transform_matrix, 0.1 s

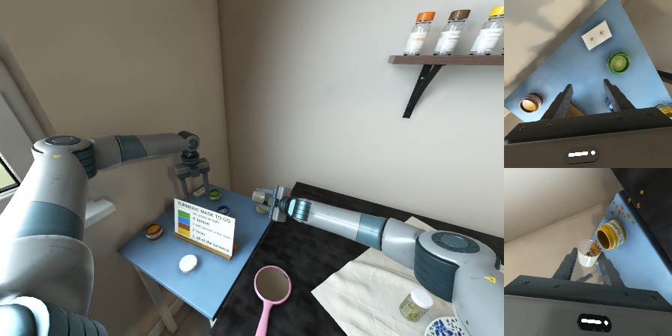R 721 336 84, 37 85 -37, -61 -8 -79, 50. L 602 580 81, 0 0 -100, 87 -50 0, 76. Base. Camera 135 47 616, 76 41 -51, 48 -88 0
right matrix: 0.702 -0.606 0.374 0.721 -0.520 -0.078 0.851 0.336 -0.486 -0.792 -0.370 0.084; gripper: 0.050
left matrix: 0.500 0.866 -0.001 0.602 0.866 -0.500 0.001 0.580 0.000 -0.001 -1.000 0.081; gripper: 0.076
base: 0.000 0.000 0.000

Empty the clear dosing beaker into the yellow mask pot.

right matrix: 0.580 -0.724 0.374 0.726 -0.512 0.034 0.858 0.332 -0.634 -0.689 -0.351 0.086; gripper: 0.049
